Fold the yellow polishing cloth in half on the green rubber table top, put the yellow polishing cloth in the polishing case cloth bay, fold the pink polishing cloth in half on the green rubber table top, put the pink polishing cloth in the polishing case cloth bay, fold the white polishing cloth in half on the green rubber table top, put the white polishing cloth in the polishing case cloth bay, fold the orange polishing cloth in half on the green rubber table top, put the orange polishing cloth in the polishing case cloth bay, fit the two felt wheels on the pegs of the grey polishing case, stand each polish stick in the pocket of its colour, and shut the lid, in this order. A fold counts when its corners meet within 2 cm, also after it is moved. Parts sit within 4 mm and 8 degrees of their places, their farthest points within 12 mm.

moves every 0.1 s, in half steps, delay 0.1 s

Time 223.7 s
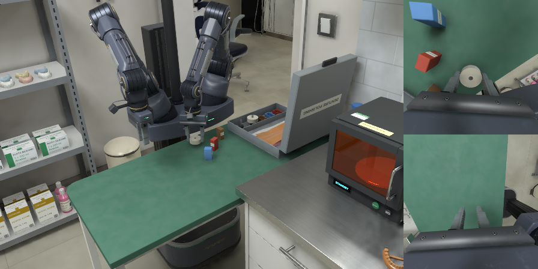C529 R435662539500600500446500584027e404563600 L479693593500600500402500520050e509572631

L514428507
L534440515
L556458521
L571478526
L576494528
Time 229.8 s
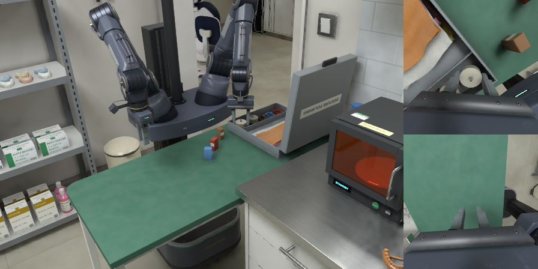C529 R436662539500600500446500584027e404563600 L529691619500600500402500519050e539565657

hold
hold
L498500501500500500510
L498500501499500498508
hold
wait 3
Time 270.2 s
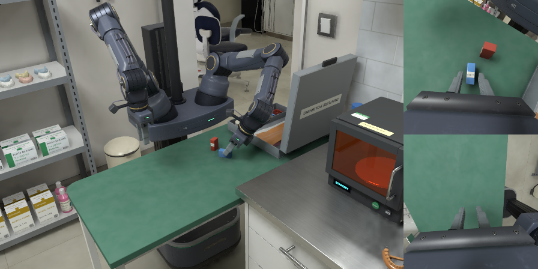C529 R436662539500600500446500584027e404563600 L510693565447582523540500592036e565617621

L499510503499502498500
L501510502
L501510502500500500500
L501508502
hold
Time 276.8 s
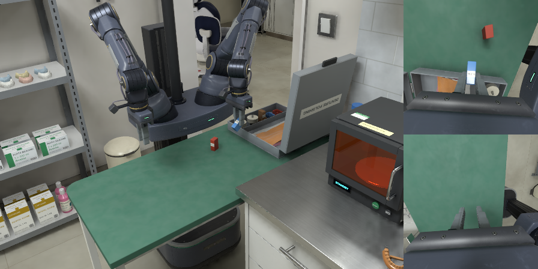C529 R436662539500600500446500584027e404563600 L526675591502600500436501577019e547571651

L516498530511474489500
L516498530512474491500
L516496530512474491500
L517496532512472491500
L516496530512474491500
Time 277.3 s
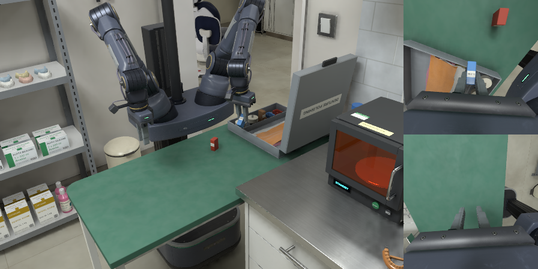C529 R436662539500600500446500584027e404563600 L531674598509599512419500559019e544569651

L516496530512474493500
L517496532512474493500
L515498533513474495500
L514498531513474495500
L516498530513474495500
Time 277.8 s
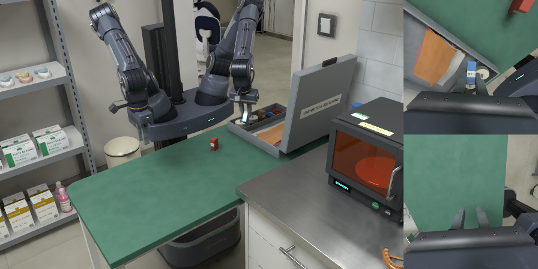C529 R436662539500600500446500584027e404563600 L535674606511596526407500537019e544569651

L518496529513472495500
L517496527512474497500
L509498518508484499500
hold
hold
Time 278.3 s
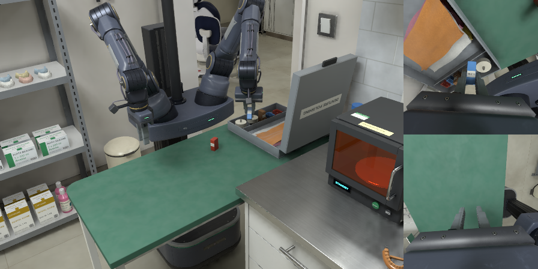C529 R436662539500600500446500584027e404563600 L538674612507593537402500518019e544570650

hold
L501498502
hold
L506498509502494499500
L511498517508484499500
L516498524513476499500
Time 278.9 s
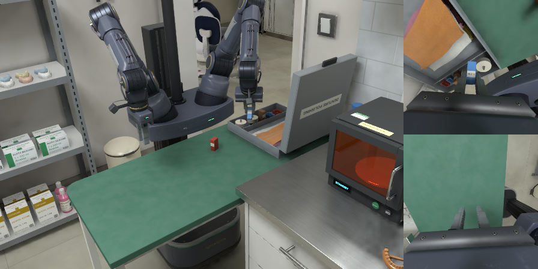C529 R435662539500600500446500584027e404563600 L539673613506592538401500515019e545570650

L517498527514474499500
L518498529514472499500
L517498527515472500500
L517496526513474501500
L517496526513474501500
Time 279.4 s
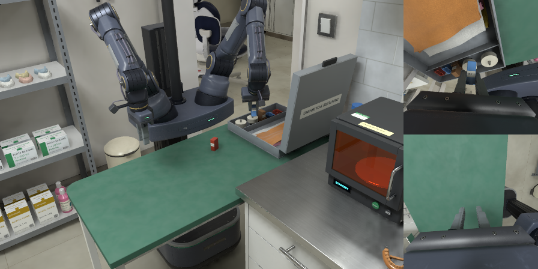C529 R436662539500600500446500584027e404563600 L544673619495586550400500491019e548572649

L517496526514474503500
L517498526514474503500
L517498526514474503500
L516498524513474506500
L516496524513474506500
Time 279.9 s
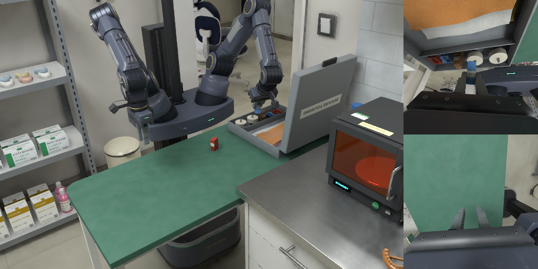C529 R436662539500600500446500584027e404563600 L548673625482580558405500469019e551573649

L516496524513472506500
L515496522511474506500
L516498524512476508500
L516498524511482506500
L519496525513490506500
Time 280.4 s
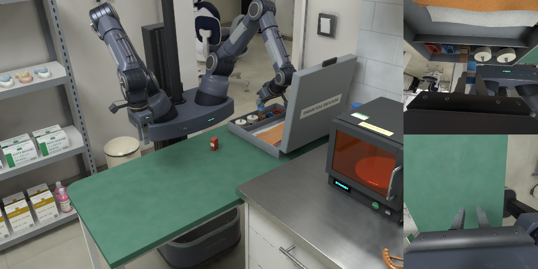C529 R436662539500600500446500584027e404563600 L553672632461570560416499446019e556577650

L519496525514498507500
L519496525512500508500
L519496525512502508500
L519496527512502508500
L520498524507500506500
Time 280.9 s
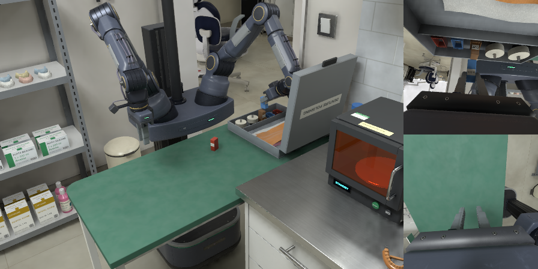C529 R436662539500600500446500584027e404563600 L558671638455560566417500444019e560581648

L520500522
L520504522
L519508520
L516514517
L512518513
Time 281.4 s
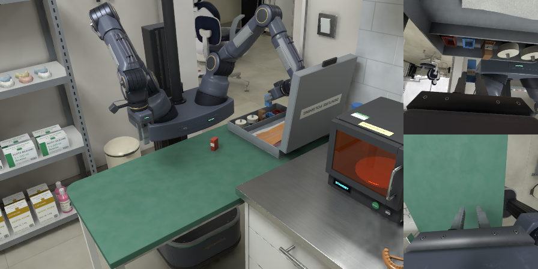C529 R436662539500600500446500584027e404563600 L563673643454558567417500444019e563582650

L506522509
L501522504
L499520503
L501518502
L499516503
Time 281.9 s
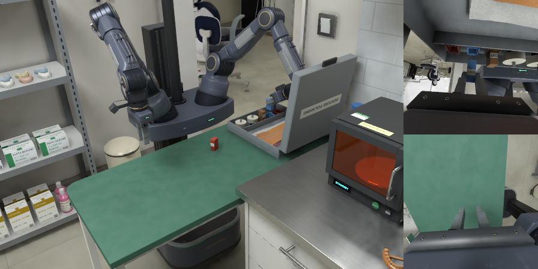C529 R436662539500600500446500584027e404563600 L565678644454558567417500444019e564584648

L498514501
L498510501
L500508500
L500506500
L499504503
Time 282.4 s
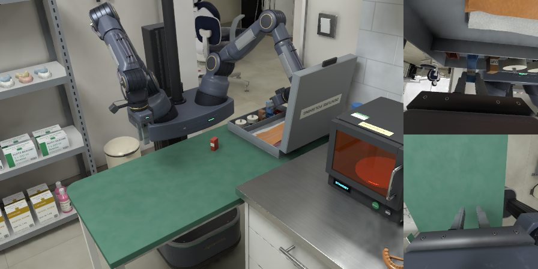C529 R436662539500600500446500584027e404563600 L565682644454558567417500444019e566587646

L499502503
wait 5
L498500501
hold
hold
L498498501
hold
hold
L499500503
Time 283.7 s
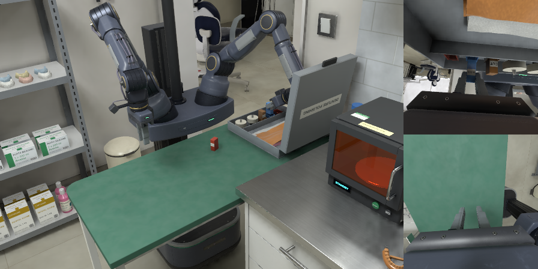C529 R436662539500600500446500584027e404563600 L564682644454558567417500444019e566587646

L499502503
L499504503
L498506501
L500508500502500499500
L500508500
L499508503
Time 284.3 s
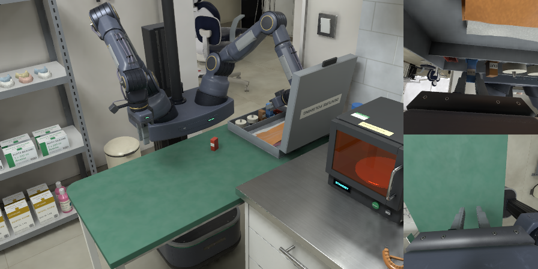C529 R436662539500600500446500584027e404563600 L564684644454557568417500444019e566589645

L499508503
L499508503
L499508503
L499508503
L499508503
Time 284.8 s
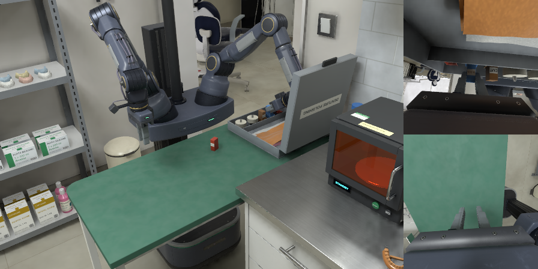C529 R436662539500600500446500584027e404563600 L564687644454558568417500444019e567590644

L499508503
L499508503
L499508503
L499498503
hold
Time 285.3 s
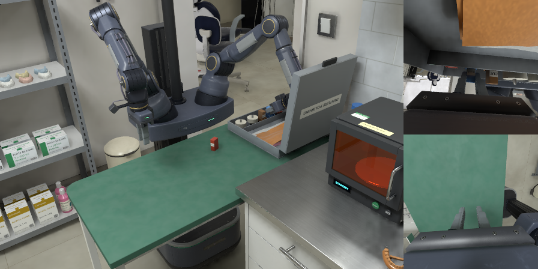C529 R436662539500600500446501584027e404563600 L565688644454557568417500444019e567591643

hold
hold
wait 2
L499500503501500502510
L499500503501500502508
hold
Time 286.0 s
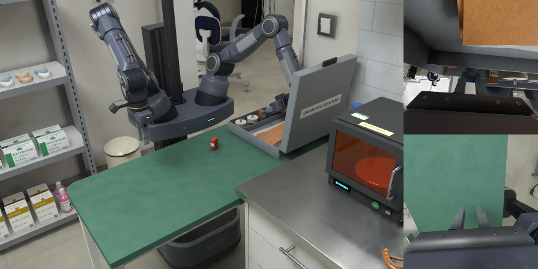C529 R436662539500600500446500584027e404563600 L565688644454557568417500444019e567591643

hold
hold
L498498501
hold
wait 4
L502490499
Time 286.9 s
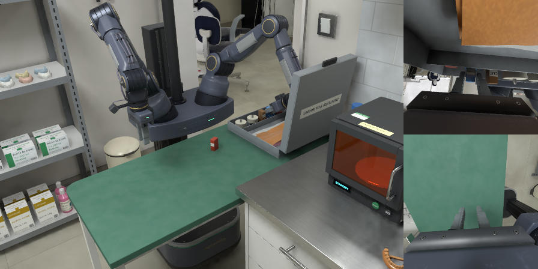C529 R436662539500600500446500584027e404563600 L564688644454557568417500444027e567591643

L504478499
L505462496499498498500
L503452492499498498511
L500442485497500499500
L494442479495502498500
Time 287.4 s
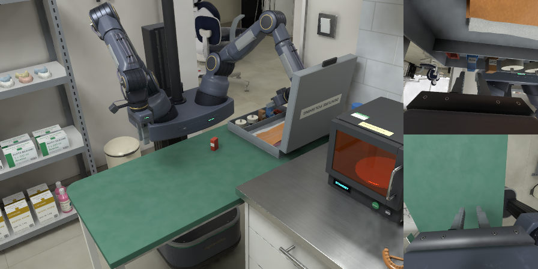C529 R436662539500600500446500584027e404563600 L565678642454558567418500443035e564585647

L477460468489512494500
L458482461483522490500
L451496457478528487500
L450502455476530488500
L450504455477528490500
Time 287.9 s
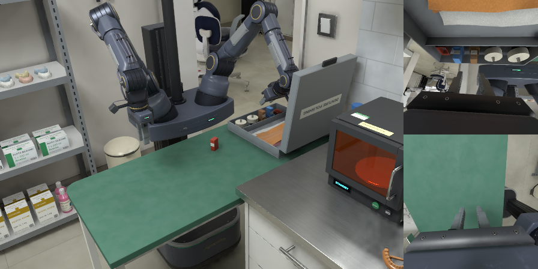C529 R436662539500600500446500584027e404563600 L556673631472572564408500460038e555577648

L447504454477528492500
L447504452475530493500
L447504454474530495500
L447504454475528497500
L447502452475528497500
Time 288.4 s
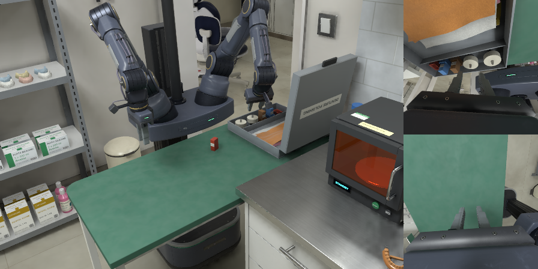C529 R436662539500600500446500584027e404563600 L542674618493586551401500486038e547572648

L447502452473528498500
L447502452474530500500
L447502452475530501500
L444502451474528504500
L444502451474528504500
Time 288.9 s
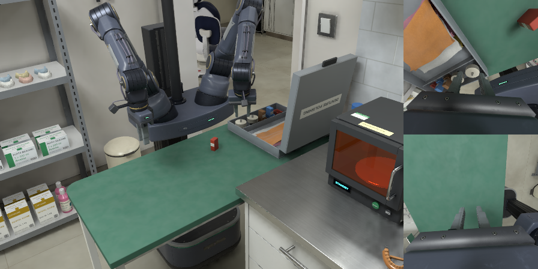C529 R436662539500600500446500584027e404563600 L528675606504595531401500511038e542570647

L445500453476528505500
L442500452477530507500
L441500450475530508500
L442500452476528510500
L440500453478528511500
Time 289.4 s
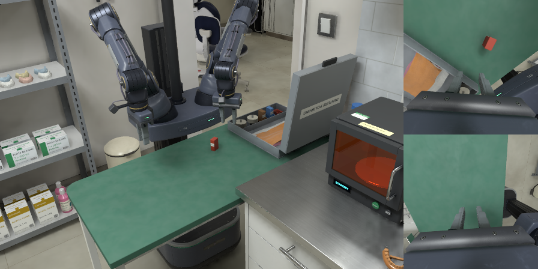C529 R435662539500600500446500584027e404563600 L511675591503600506408500540038e537569644

L444502456486528508500
L447504459494528502500
L458518470498522501500
L474530483500514500500
L489532494
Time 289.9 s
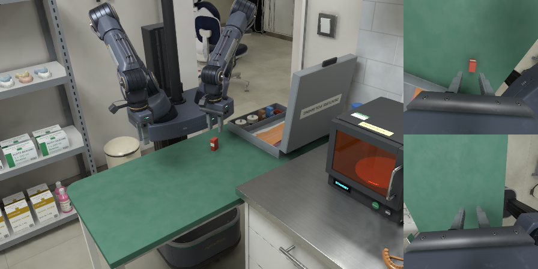C529 R435662539500600500446500584027e404563600 L499679581500600500419500559038e533574634

L497524499
L501512502498500501500
hold
hold
hold
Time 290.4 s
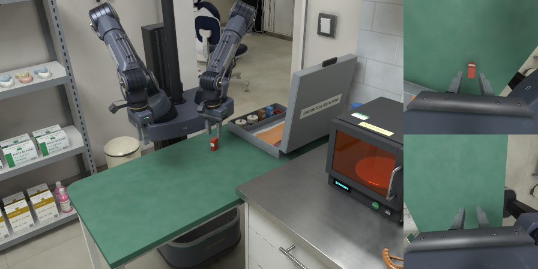C529 R435662539500600500446500584027e404563600 L499683581500600500419500559038e533575632

hold
hold
hold
L501498504
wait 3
L499508503500500500497
L499518503500500500497
L500526504
L500526504
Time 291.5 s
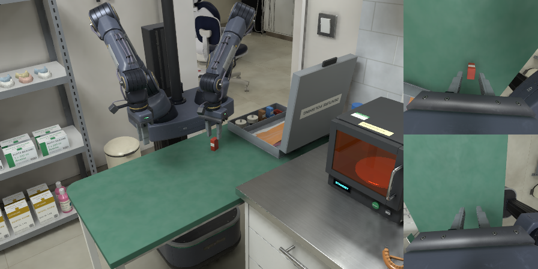C529 R435662539500600500446500584027e404563600 L499685581500600500419500559038e532576631

L500526504
L499526503
L499524503
L499520503
L499512503
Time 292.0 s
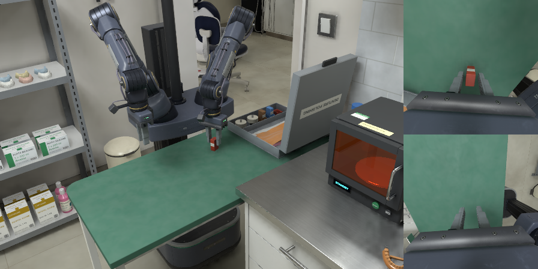C529 R435662539500600500446500584027e404563600 L498693581500600500419500559035e531579627

L501504502
hold
hold
L501498502500500500465
hold
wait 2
